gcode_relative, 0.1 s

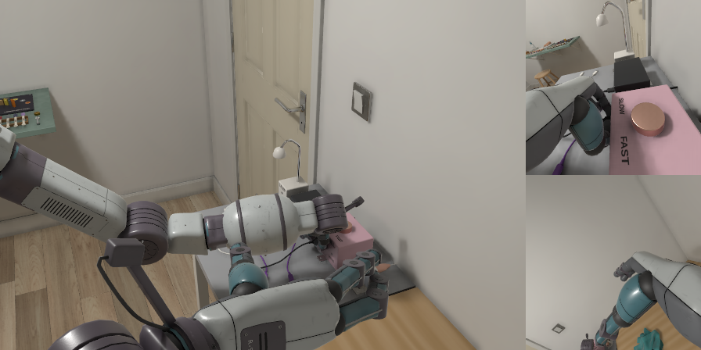R 625 -307 614, 30 92 -26, 95 -31 2, 119, tips 21 -14 152, 30 130 154, 6 130 155. L 803 449 31, 22 17 -96, 54 -84 -2, 0, tips 17 -48 131, 27 -73 135, 9 -56 78. Base. Camera 540 -753 994, 8 85 -51, 99 -10 -1

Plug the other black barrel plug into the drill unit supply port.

G4 P0
